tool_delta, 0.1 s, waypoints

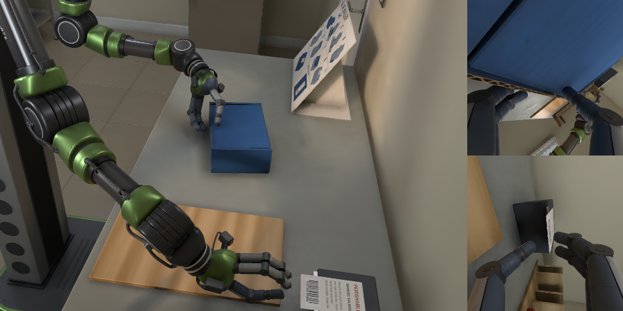R 129 681 538, 98 17 -13, 17 -99 -2, 26, tips 0 -22 145, 12 20 146, -12 21 146. L -25 691 1095, 17 71 -69, 68 -59 -44, 49, tips 0 33 145, 12 -33 146, -12 -33 146. Base. Camera 757, 4 59 81, 100 -7 0

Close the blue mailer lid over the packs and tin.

R500501505501500500498t500502499i500499500m500499500 L500500501501500499498t500498500i500500501m500501500 B500500500
